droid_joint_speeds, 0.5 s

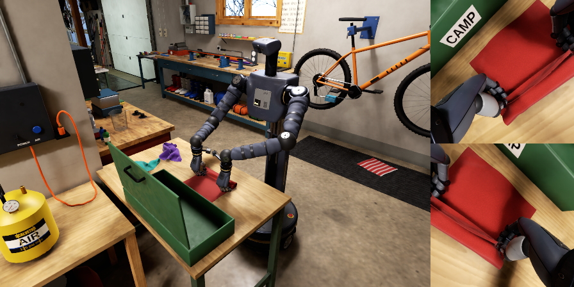R joints 40 12 -41 70 35 -94 30, 527 -95 23, -59 2 -80, 80 7 -59, 0, tips 16 45 121, 21 58 125, 4 55 124, -13 55 122, -28 57 110. L joints 64 24 -89 72 71 -71 47, 521 100 23, -59 -1 -81, -81 7 59, 0, tips 16 -45 121, 21 -59 125, 4 -57 124, -13 -57 121, -28 -59 109. Torso joints 766. Base. Camera 1371 953 926, -59 -66 -46, -74 68 -2

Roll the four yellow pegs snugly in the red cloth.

[0.00, 0.00, 0.00, -0.01, 0.00, 0.00, 0.00, 0.74, -0.002, -0.027, 0.006, 0.000, 0.017, 0.004, 0.000, 0.015, 0.003, 0.000, 0.012, 0.000, 0.002, 0.012, 0.000, 0.00, 0.00, 0.00, -0.01, 0.00, 0.00, -0.01, 0.74, -0.001, 0.025, 0.005, 0.000, -0.013, 0.002, 0.001, -0.015, 0.003, 0.000, -0.007, 0.000, 0.000, -0.009, 0.000, 0.000, 0.000, 0.000, 0.000]
